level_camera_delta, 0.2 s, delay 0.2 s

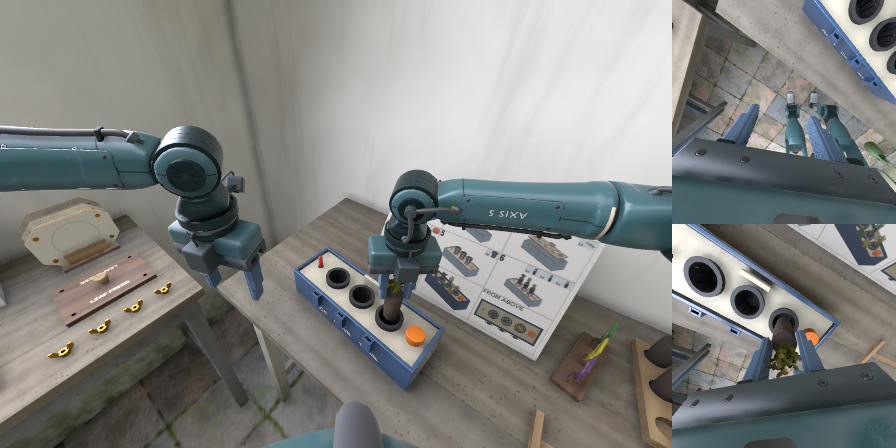R 111 405 313, 0 100 0, 100 0 0, 35. L -159 330 267, -1 100 1, 95 2 -30, 67. Base. Head 4 38. Camera 573, 0 62 79, 100 0 0

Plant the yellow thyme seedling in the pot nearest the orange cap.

R498547500500500497499 L500500500500500500501 B500500500
